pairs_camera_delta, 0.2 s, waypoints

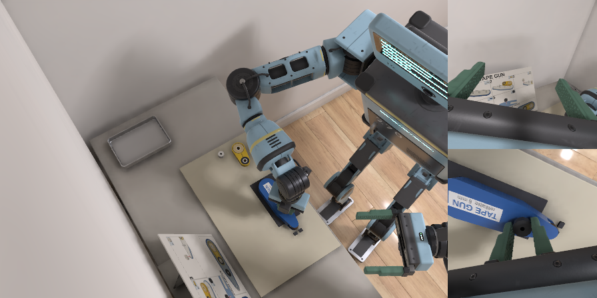R 194 187 1464, 2 46 89, 92 35 -20, 27. L 298 195 979, -100 3 8, 2 -83 55, 110. Base. Camera 1444, -2 -46 -89

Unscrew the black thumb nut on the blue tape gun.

R: position x=-1 y=+1 z=-1 rotation rx=-0.7 ry=-13.5 rz=-24.5 grip=-27 | L: position x=-1 y=+0 z=+0 | base forward=+0 left=+0 turn_left=+0.0
